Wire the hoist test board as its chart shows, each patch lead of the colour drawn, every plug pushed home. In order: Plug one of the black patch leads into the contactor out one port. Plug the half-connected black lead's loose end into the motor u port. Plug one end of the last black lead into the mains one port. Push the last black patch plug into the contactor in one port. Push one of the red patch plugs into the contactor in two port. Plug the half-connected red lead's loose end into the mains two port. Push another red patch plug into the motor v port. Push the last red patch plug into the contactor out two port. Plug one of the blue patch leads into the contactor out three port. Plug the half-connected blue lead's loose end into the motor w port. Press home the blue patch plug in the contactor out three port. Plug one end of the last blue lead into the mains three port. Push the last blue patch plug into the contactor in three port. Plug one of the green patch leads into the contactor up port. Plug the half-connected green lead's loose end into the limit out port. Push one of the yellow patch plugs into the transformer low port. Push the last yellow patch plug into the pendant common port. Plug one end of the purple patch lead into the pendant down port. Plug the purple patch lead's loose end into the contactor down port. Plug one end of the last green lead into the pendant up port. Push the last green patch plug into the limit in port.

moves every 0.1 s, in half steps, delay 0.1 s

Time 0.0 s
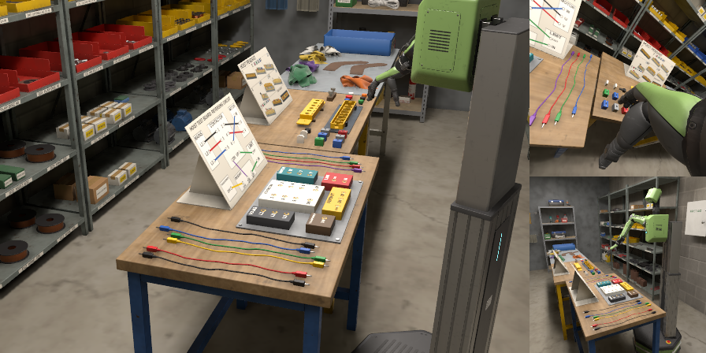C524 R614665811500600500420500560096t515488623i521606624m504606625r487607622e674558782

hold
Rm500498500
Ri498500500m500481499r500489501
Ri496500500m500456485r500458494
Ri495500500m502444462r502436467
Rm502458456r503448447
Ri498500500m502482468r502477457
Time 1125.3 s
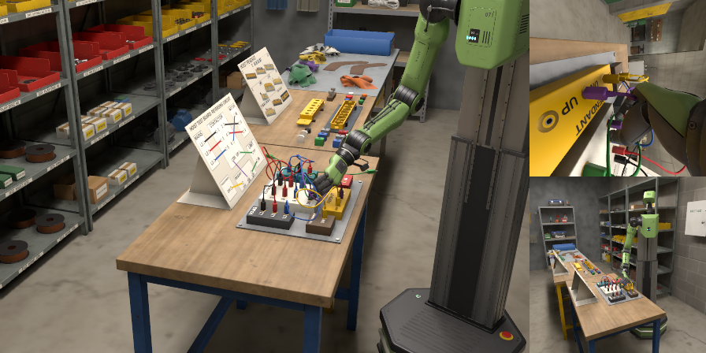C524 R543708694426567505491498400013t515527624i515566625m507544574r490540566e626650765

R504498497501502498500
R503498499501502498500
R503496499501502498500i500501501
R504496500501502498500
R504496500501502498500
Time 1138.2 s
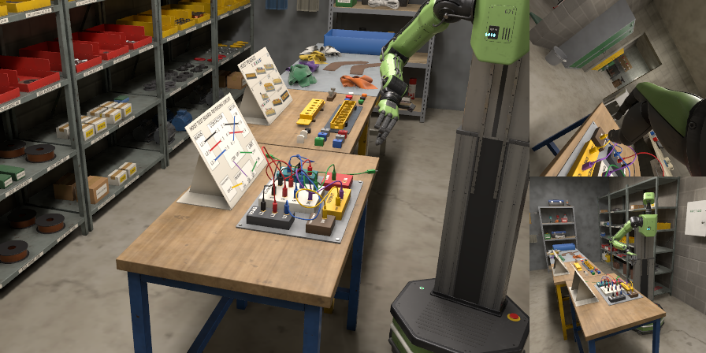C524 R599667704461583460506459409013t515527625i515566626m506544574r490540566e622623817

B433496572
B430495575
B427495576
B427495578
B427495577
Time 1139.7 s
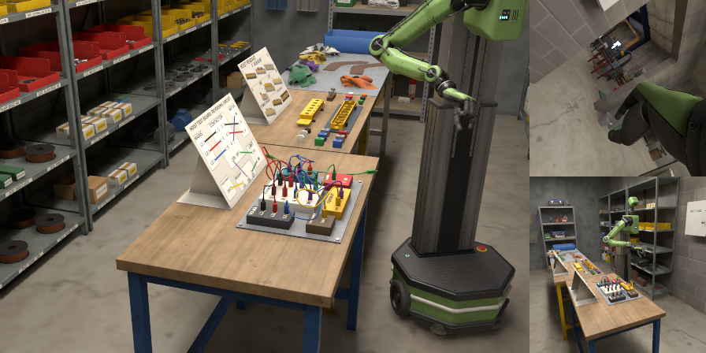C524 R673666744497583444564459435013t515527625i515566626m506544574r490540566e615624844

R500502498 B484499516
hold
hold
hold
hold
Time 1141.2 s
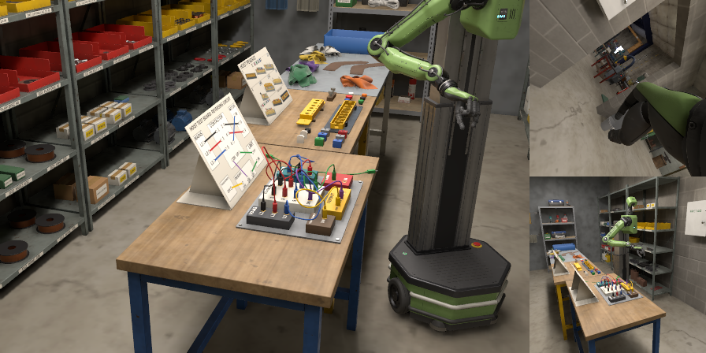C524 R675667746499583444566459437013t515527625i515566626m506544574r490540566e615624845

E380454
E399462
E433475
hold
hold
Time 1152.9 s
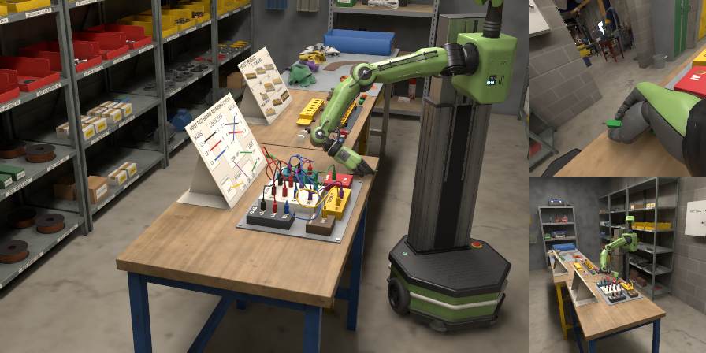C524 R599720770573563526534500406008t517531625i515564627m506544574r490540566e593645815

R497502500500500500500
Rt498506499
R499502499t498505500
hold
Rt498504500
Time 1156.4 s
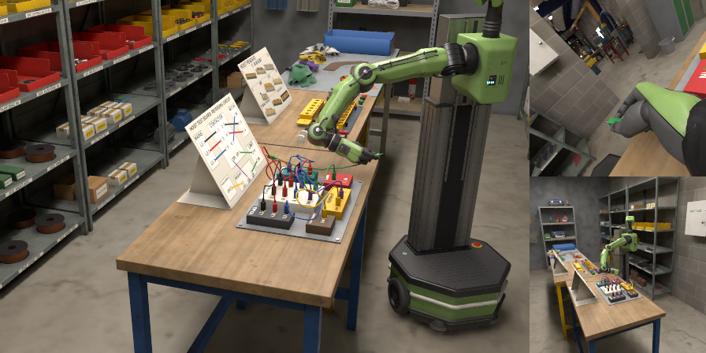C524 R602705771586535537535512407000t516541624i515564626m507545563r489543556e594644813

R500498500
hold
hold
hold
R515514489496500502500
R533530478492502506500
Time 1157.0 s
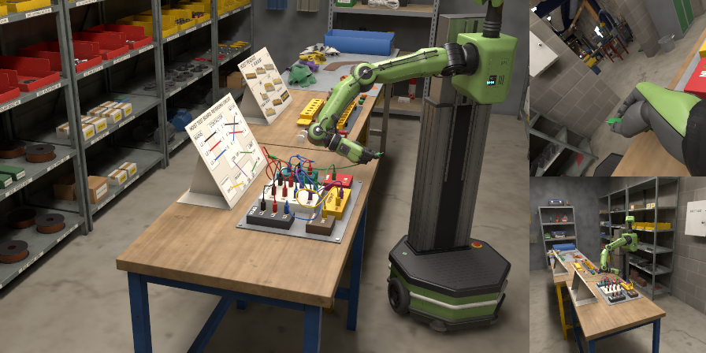C524 R602705771586535537535513407000t516541624i515564626m507545563r489543556e594645813

R548544470489504509500
R558548466487504512500t502512495i502488496
R569554459482504514500t502514495i502485496
R577556456480506517500t502516494i502483495
R585552456480506520500t502518493i503481494
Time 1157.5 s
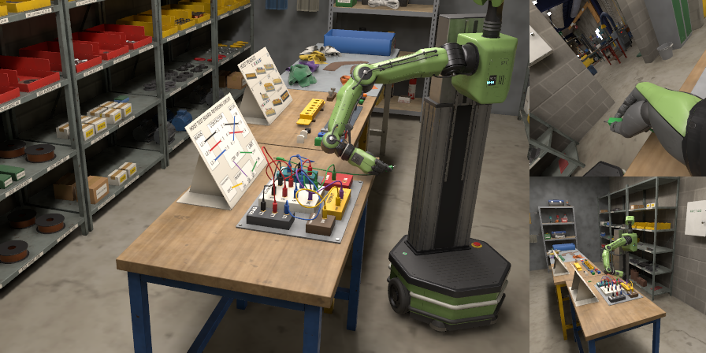C524 R617717762583546530531505405000t517541624i515564626m507545563r489543556e594646814

R588544458481506521500t501520492i504478492
R588536461480508522500t501522490i504476490
R586530464479508521500
R583522467480506522500
R582516468482506524500i504476491
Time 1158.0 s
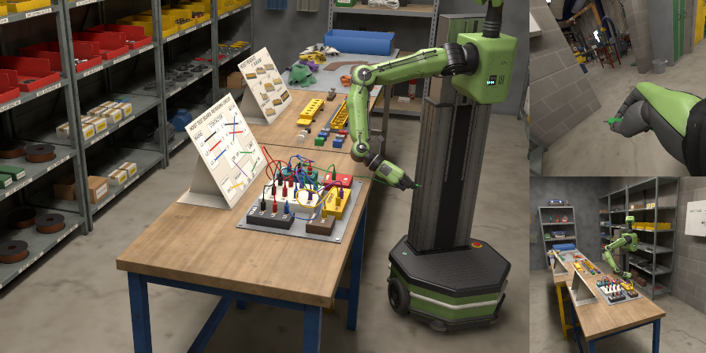C524 R640728752575565516526493404000t517542624i515563625m507545563r489543556e594648815

R579506471482508524500
R574498477482508524500
R567492482483508525500
R561486482482508527500
R553480483482510527500t501519492i504479492
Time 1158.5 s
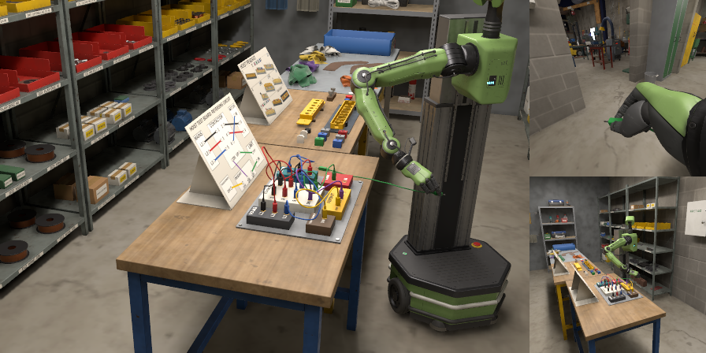C524 R659729745559581500523483404000t517542624i515564626m507545563r489543556e594650816

R545474486483510528500t500512496i503486496r500500499
R532470485485510529500t500510497i502488497
R520466486486512531500
R506466481487516529500t500511496
R492468479487516529500
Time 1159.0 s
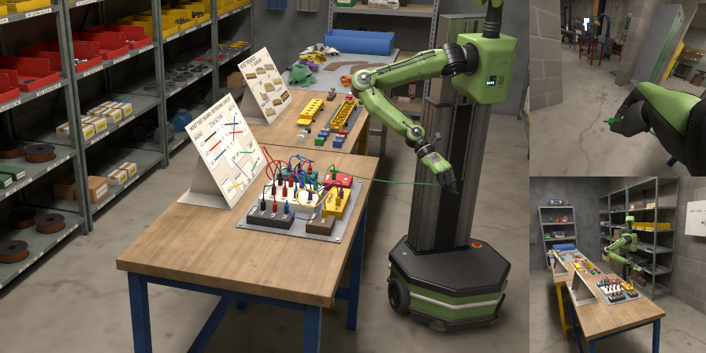C524 R667722740535592483519475405000t516541625i515564626m507545563r489543555e595652816

R476470473487518529500
R463472467487520529500
R454474462489522528500
R450474460489522528500
R447472461489522528500t501513495i502486495
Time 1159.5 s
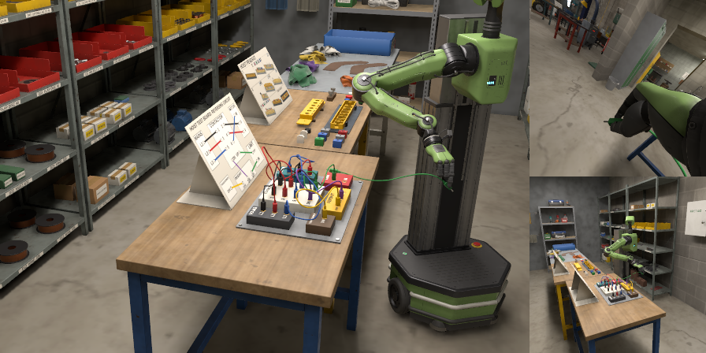C524 R657714731506595470510469405000t516541624i515564626m507545563r489543555e596655814

R444472461490522529500t501516494i502483495
R441472458492522527500t502518493i503481494
R439474457493522529500t502520492i504480493
R436476454496522529500t502522490i504477491
R436476451497522527500t502523490i504476491
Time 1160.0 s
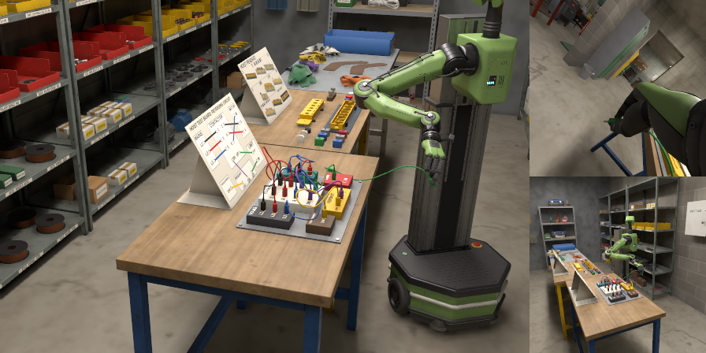C524 R640707721476590465500463407000t516542624i516564626m507545563r489543555e600665813

R435478444503522527500
R433480440507520525500
R430480440510520522500
R422476444514522520500
R416472449517524517500
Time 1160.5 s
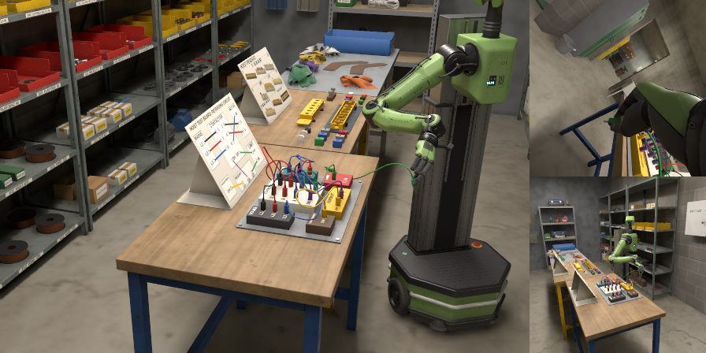C524 R622703707451584477489468406000t516542624i516563626m507545563r489543555e612680803

R411468455516524515500
R406462464515526510500
R399458475515528508500
R396456485514530505500
R398456494514530502500
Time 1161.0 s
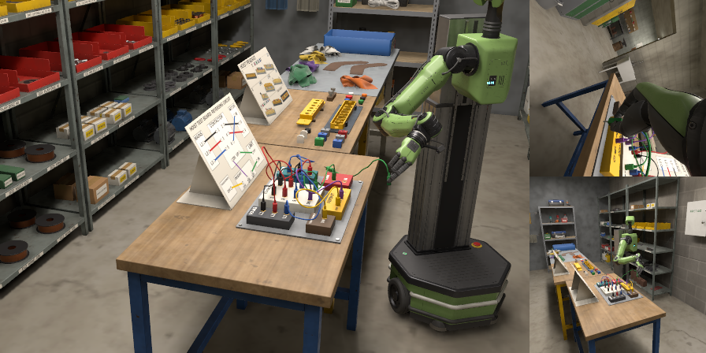C524 R598694698440580503469481407000t516542624i516563626m507545563r489543555e617677788

R405462507514528499500
R414472515515526498500
R428490521514522496500t503523490
R443508524511518497500
R462530525507514498500
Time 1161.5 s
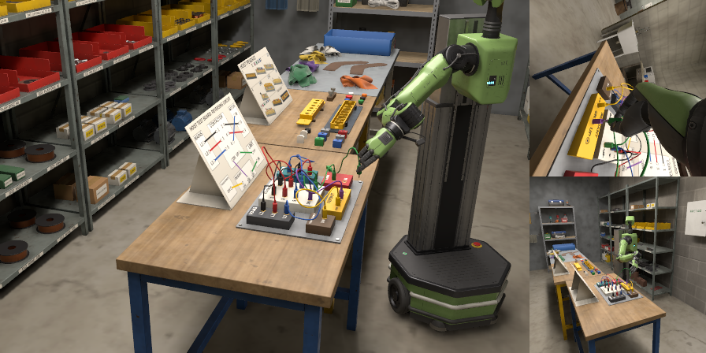C524 R577689701446580527448494415000t517542624i516563626m507545563r489543555e617669780

R477544525503510500500t502516493i502483494
R490548523503506500500t501510496i500489496
R497544521503506500500
R501536517i501489497
R502526513500502500500t501511496
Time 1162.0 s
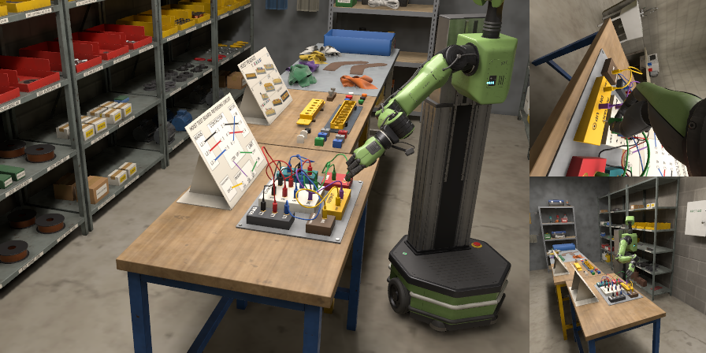C524 R573700707449579534441498419000t517541624i515564625m507545563r489543555e616672784

R502512507500502500500
hold
hold
hold
R500500500
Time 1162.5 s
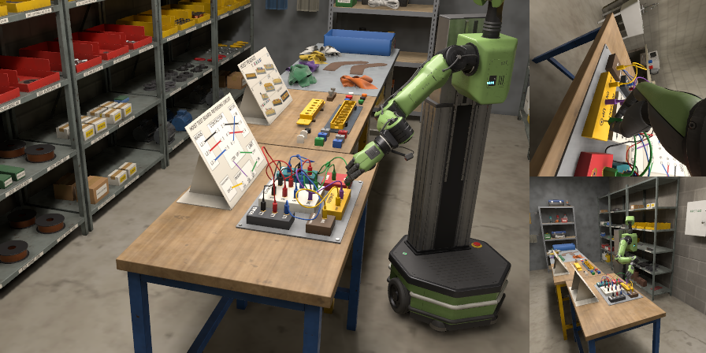C524 R573702708450579535441498420000t517541624i515564626m507545563r489543555e616673784

hold
hold
R499500501
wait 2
R501500501
R501500501501498501500
R499504501506494503500
R494508500510490504500
R494510500509492502500
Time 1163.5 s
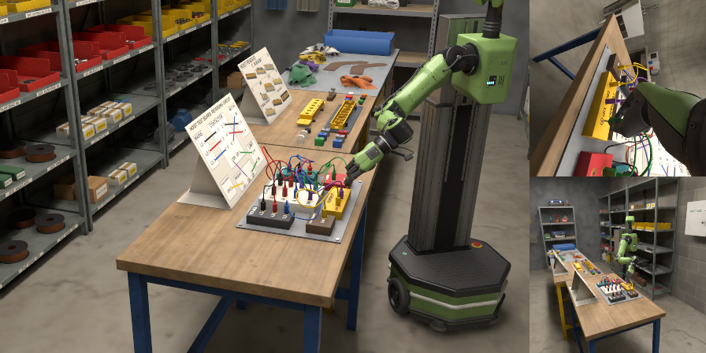C524 R572703709448577536443499418000t517541624i515564626m507545563r489543555e616673785

R494508500
R496506499
R497506500
R497504500500500500500
R497504500
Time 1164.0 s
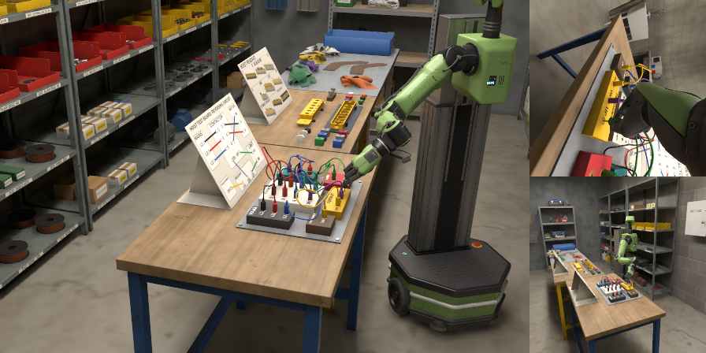C524 R571705709446576536445501416000t517541624i515564626m507545563r489543555e616673785

R496504499
R497504500
hold
R501502501
R503504500500498500500
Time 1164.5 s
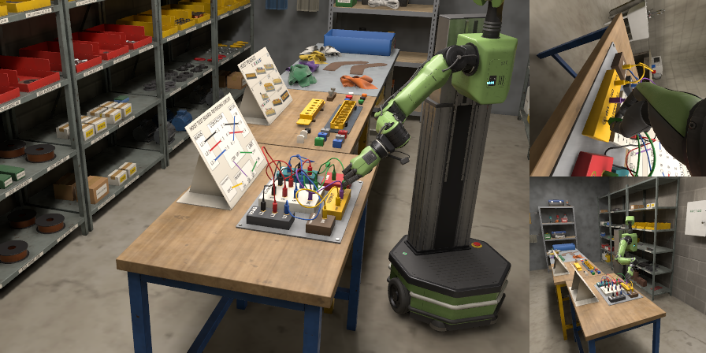C524 R570706709446576536445501416000t517541624i515564626m507545563r489543555e616673785

hold
hold
hold
R499506501501502499500t500514495i502484495r500500501
R497510500504502496500t500518493i503480494
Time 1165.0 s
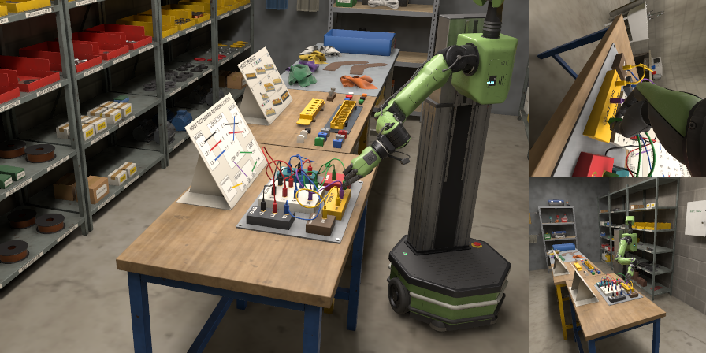C524 R570706709446576536446501416000t517541624i515564626m507545563r489543555e616674785

R499512501t501521491i504477492
R501514501t503524489i505474490
R500516503t503526487i505471487
R500514503t503528486i504467485
R502516504t504529485i500466484
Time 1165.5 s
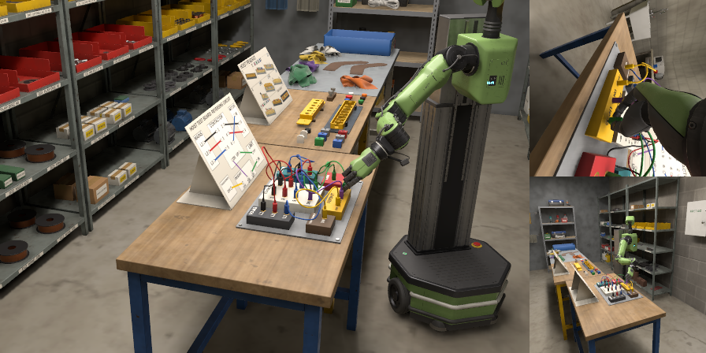C524 R570708709447577537445502416000t515543624i521564626m507545563r489543556e617674784

R502514504504500498500t506529484i502467484
R499512504t508530484i505467485
R497510503
hold
hold
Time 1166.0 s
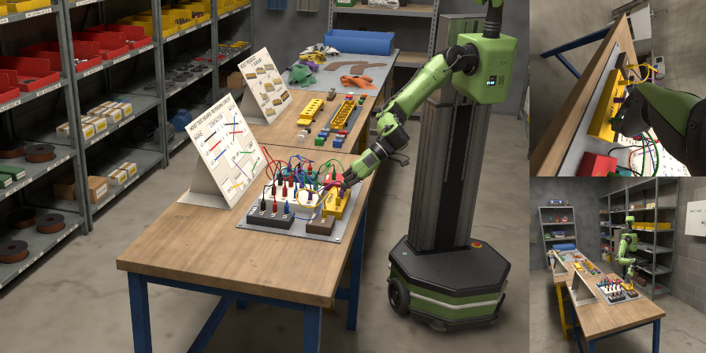C524 R570708709447576537446503416000t515543624i515564626m507545563r489543556e617674784

R497506500
R496504499
R497508500
R501514501
R503518503501498499500
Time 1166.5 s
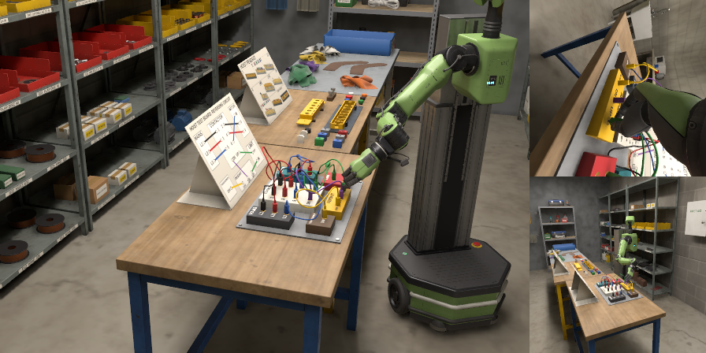C524 R570708709447576538446504416000t516543624i515564626m507545563r489543556e617674784

R502522504
R499522504
R497522503
R497524503t505529485
hold
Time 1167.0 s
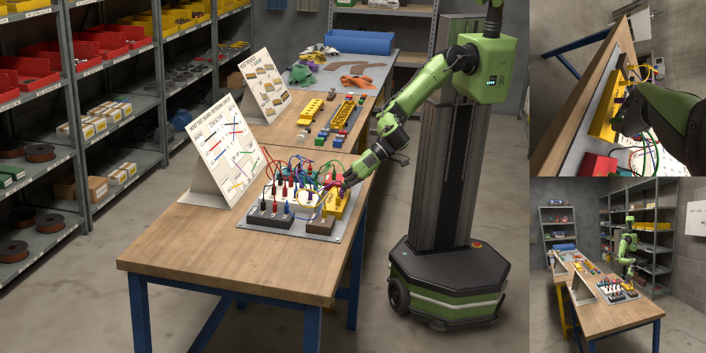C524 R571709709447576536446503416000t514543624i515564626m507545563r489543556e617674784

hold
hold
hold
hold
R499506501
R499500499500500500500t505523490i505474490
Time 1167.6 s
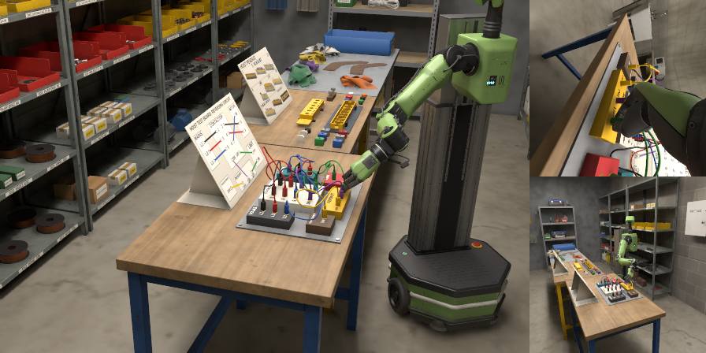C524 R570709709447576537446504416000t514543623i515564626m507545563r489543556e617674784

Rt501508497i501491498
Rt499500500i499501500
Rt498498500i496502500
R500502500t499497500i499503500
Rt500497499i500504499
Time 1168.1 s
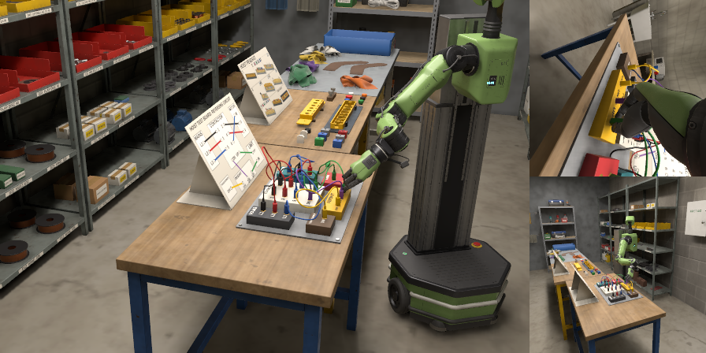C524 R570710708447576537446503416001t513540624i515567626m507545563r489543556e617675785

Rt501487499i500505499m500498503r500498504
Rt501488500i500502499m500498507r500499505
Rt501491501i500498500m500499509r501499505
Ri500495500r501499505
Ri500496500m499501505r501499505
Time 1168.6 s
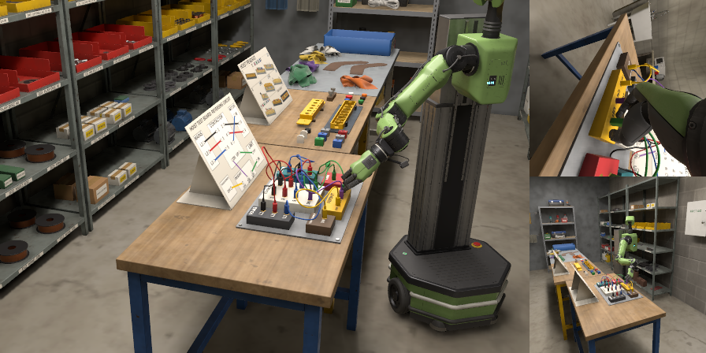C524 R570710708447576537446503416013t514528624i515569625m507543571r490541562e617674785

Rr500499504
R501498499t501500500
R505492497m500500501
R512484492499500499500
R520474486497500497500
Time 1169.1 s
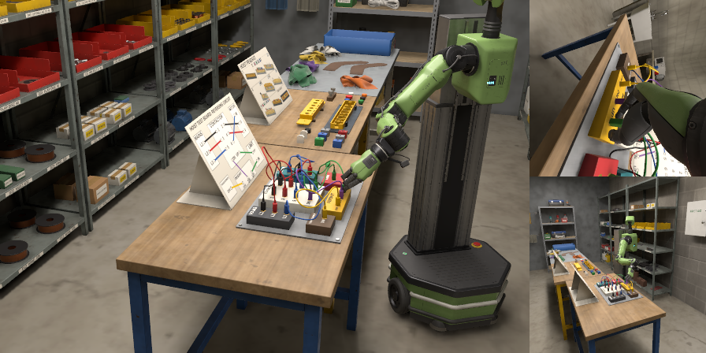C524 R571708708447577536447503416012t515528624i515567625m506544574r490540566e618674784

R524466482498500496500
R529458480497500495500
R534450477495500493500
R538446475494500495500
R538446475493498493500
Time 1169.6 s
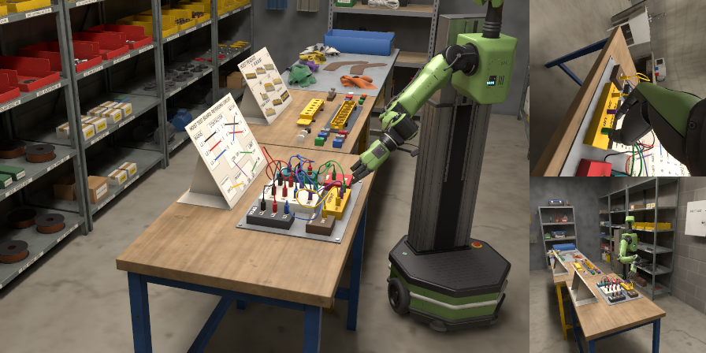C524 R580697702451581533447503415012t515528624i515567625m506543574r490540566e620672778

R537446474494498492500
R538448475492500491500
R545454473492498491500
R554460473494496489500
R568474472496494486500
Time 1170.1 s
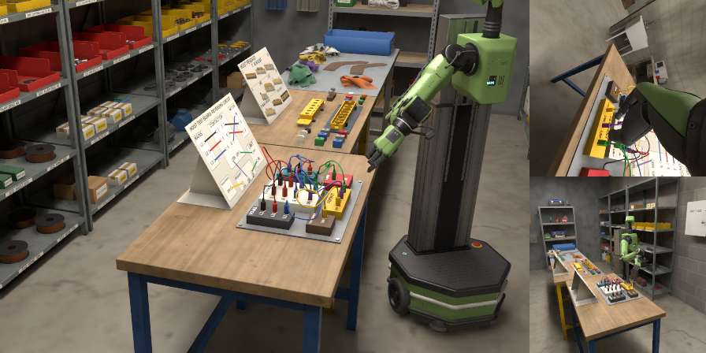C524 R591684695458587527449501414012t515528624i515567625m506543574r490540566e625669771

R580486470498492485500
R590494471498490485500
R595496472498490485500
R593496473498490485500
R586496475498490485500
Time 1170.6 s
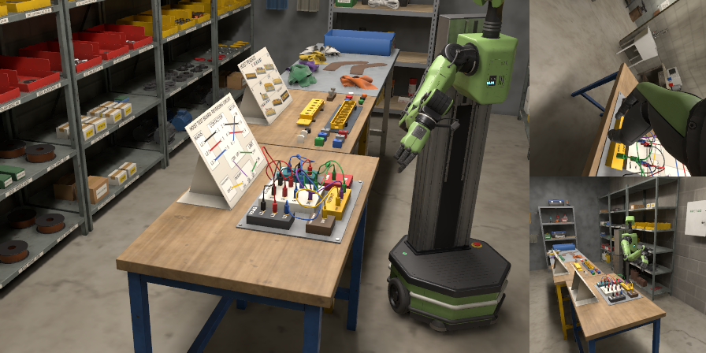C524 R614682687468592521457506410012t515528624i515567625m506543574r490540566e637671763

R575494479498490487500
R565494481498490490500
R561492482497490492500
R559492483497492492500
R554492484497492492500
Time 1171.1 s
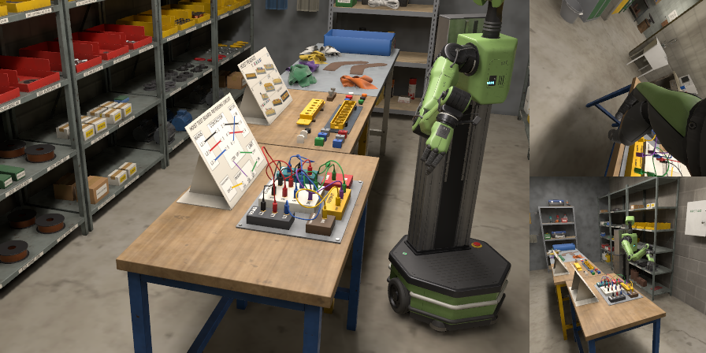C524 R632681682475595516466507406012t515528624i515567625m506543574r490540566e646671759

R549494487498494493500
R539496489500494494500
R529496491498496496500
R517496496
hold
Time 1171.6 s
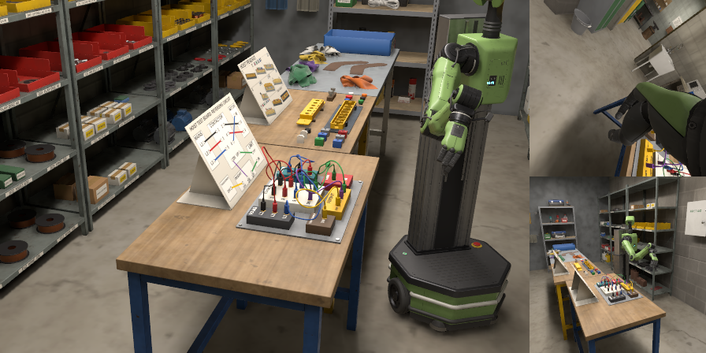C524 R641680680479597514470507405012t515528624i515567625m506543574r490540566e651671757

hold
hold
R485498508503502503500
R467494516503506505500
R448490526505510507500
R436488529506512508500
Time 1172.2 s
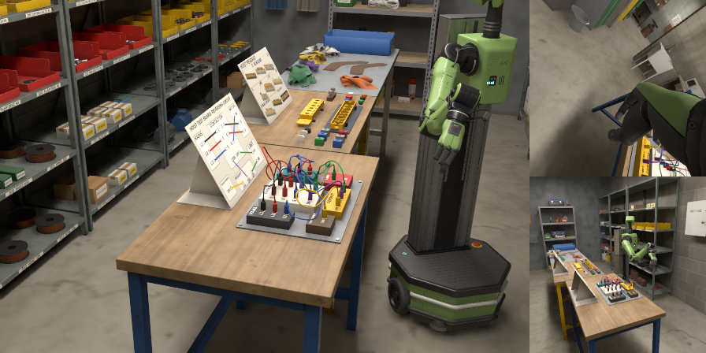C524 R635679683477596517467508406012t515528624i515567625m506543574r490540566e648671758

R425486533508512509500
R420484536509514511500
R417482539509516511500
R417480539508516509500
R417476539508516509500
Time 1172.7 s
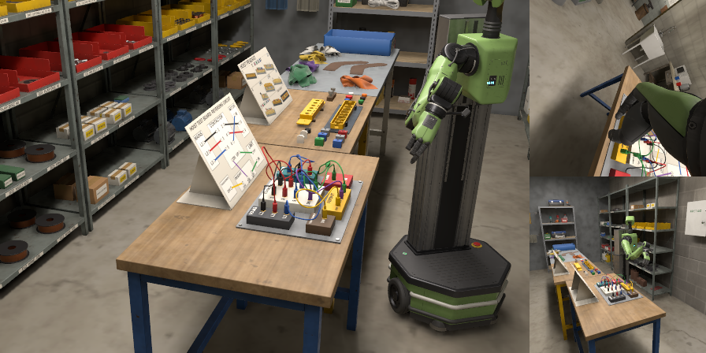C524 R614674692471592527454511412012t515528624i515567625m506543574r490540566e636667761

R417474541508518509500
R417474541507518507500
R416474543507520507500
R416472546506520505500
R416470546506520505500
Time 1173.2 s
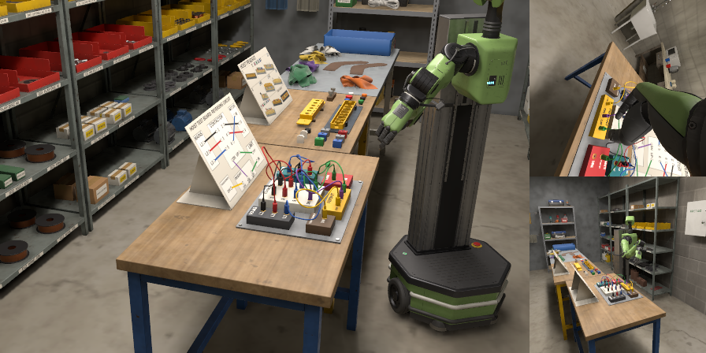C524 R592667703472588538439514422012t515528624i515567625m506543574r490540566e625659766

R418470547507520504500
R418472550506520503500
R419476551507520501500
R421480555507518501500
R422484557508518500500
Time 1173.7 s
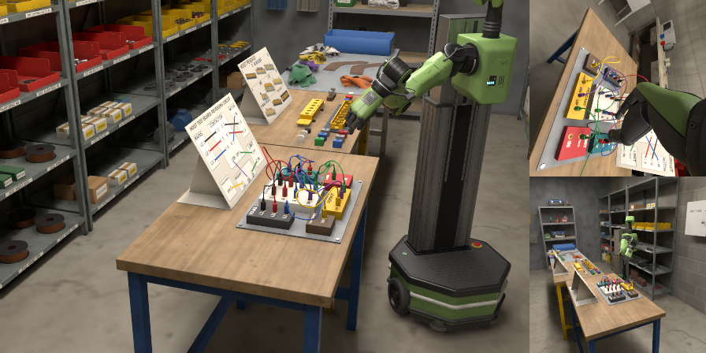C524 R571660717478585548426517435012t515528624i515567625m506543574r490540566e615650771

R424488558507518498500
R425492559508516497500
R428498562508516497500
R433504563508514494500
R438508563509514492500
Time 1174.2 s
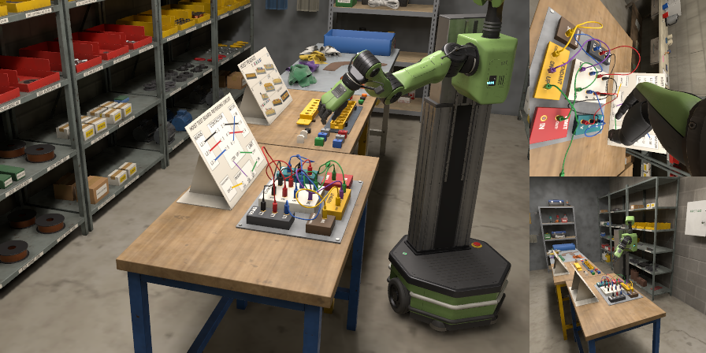C524 R552659733490582556418525449012t515528624i515567625m506543574r490540566e609643777

R447510557507512493500
R457512548505508494500
R471510536504506496500
R480508525503504497500
R491504513501502499500
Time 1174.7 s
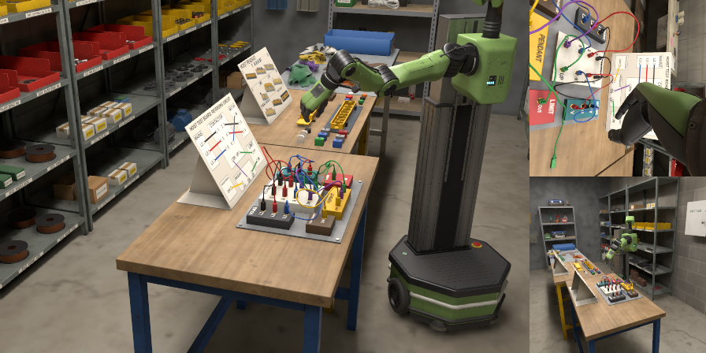C524 R542662745499579561416532457012t515528624i515567625m506543574r490540566e605639780

hold
R500500500
R500500500
hold
R503496497500502503500
R505494491497502506500
R509492484495504509500
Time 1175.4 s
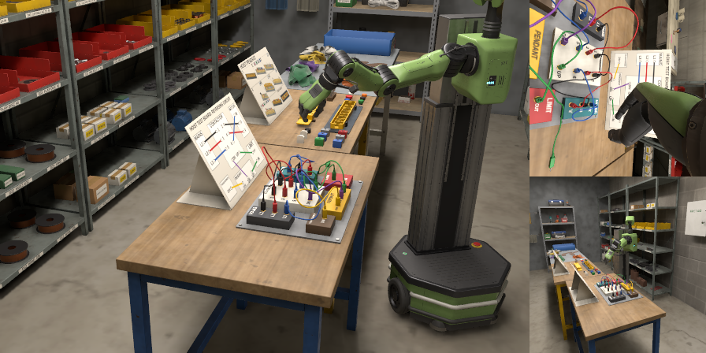C524 R542661745498580560415530457012t515528624i515567625m506543574r490540566e605639780

R513492479493504510500
R514492478494504513500
R516492476492504515500
R518492476491506513500
R520492475491506513500
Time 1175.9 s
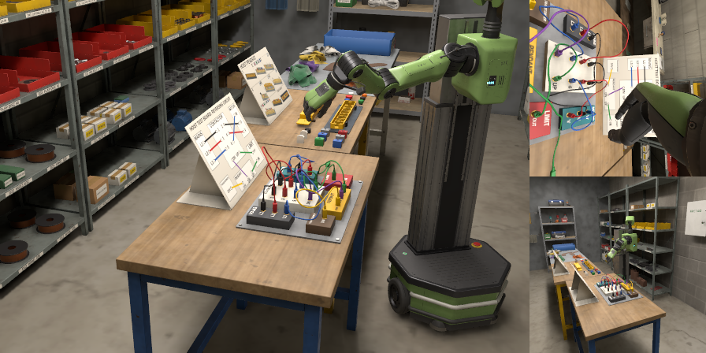C524 R545659739491583555410517460012t515528624i515567625m506543574r490540566e606642780

R521494476491504513500
R521494476491504513500
R523496477489504512500
R523496477489504512500
R526498477491502510500
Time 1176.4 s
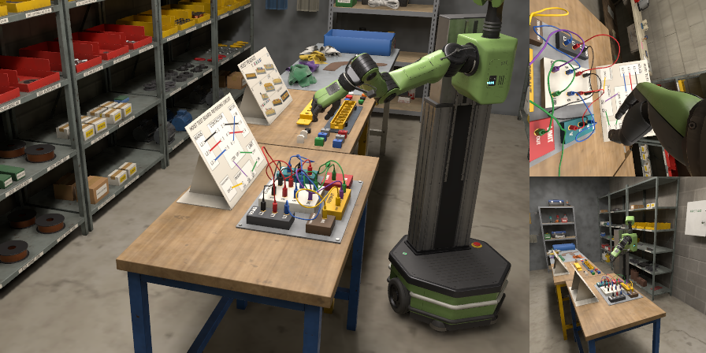C524 R551658732483586548408503462012t515528624i515567625m506543574r490540566e607646780

R527500479491502510500
R527500479488502511500
R527500479488502511500
R529500480489502509500
R530502481489502509500
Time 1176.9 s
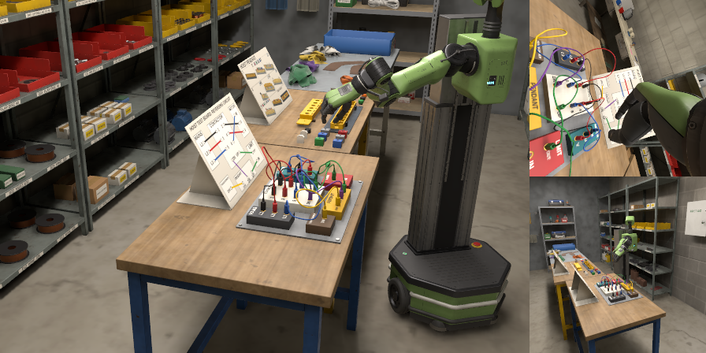C524 R557658726475589539407490464012t515528624i515567625m506543574r490540566e607649781

R530504481488502508500
R532504483488500508500
R532504483488500508500
R532506485488500508500
R529506488489500506500
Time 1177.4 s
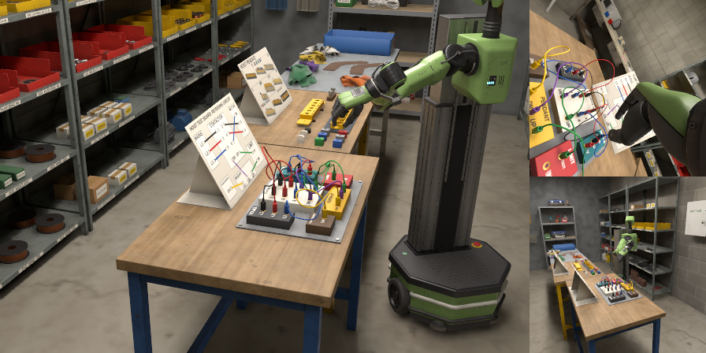C524 R565660721468590529408479466012t515528624i515567625m506543574r490540566e608653782

R524504492492500503500
R517504493493500502500
R512502495496500502500
R507502498
hold
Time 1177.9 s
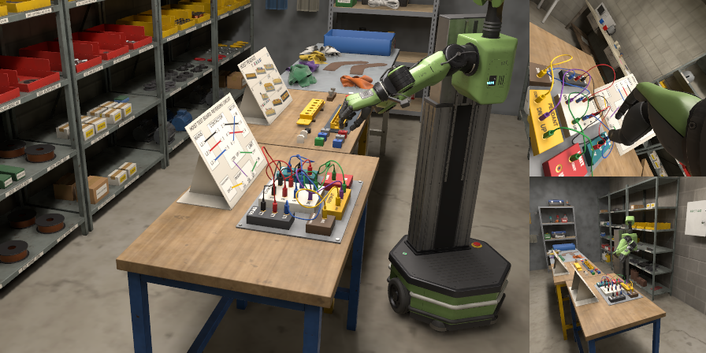C524 R569661719466591524409475467012t515528624i515567625m506543574r490540566e608655783

hold
hold
B500500497
B500500488
B500500474
B500500461
